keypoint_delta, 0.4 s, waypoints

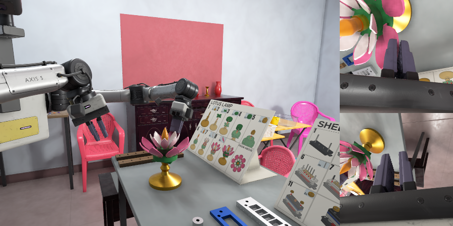R -196 163 586, 33 94 10, -87 35 -35, 12. L 22 215 834, -27 91 -32, 31 40 86, 4. Base. Camera 1178, 0 17 98, 100 0 0

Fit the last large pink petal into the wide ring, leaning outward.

R499501501502498499502498499 L500501499499499495501502503 B500500500
